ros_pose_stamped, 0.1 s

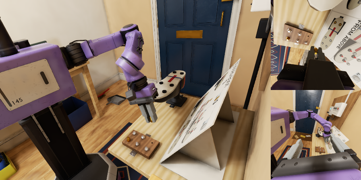R 364 -90 1173, -6 99 -15, 90 12 41, 94. L 533 258 928, 32 1 -95, 88 37 30, 14. Camera 827 -36 1293, -67 55 -50, 69 71 -14
right_pose: {position: {x: 0.3643, y: -0.0898, z: 1.1735}, orientation: {x: -0.392, y: -0.651, z: -0.537, w: 0.368}}
right_gripper: {position: 0.0940}
left_pose: {position: {x: 0.5326, y: 0.2578, z: 0.9279}, orientation: {x: 0.551, y: 0.818, z: 0.092, w: 0.132}}
left_gripper: {position: 0.0137}

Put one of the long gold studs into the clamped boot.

right_pose: {position: {x: 0.3644, y: -0.0897, z: 1.1735}, orientation: {x: -0.392, y: -0.651, z: -0.537, w: 0.367}}
left_pose: {position: {x: 0.5318, y: 0.2747, z: 0.9663}, orientation: {x: 0.323, y: 0.917, z: 0.091, w: 0.218}}
left_gripper: {position: 0.0089}
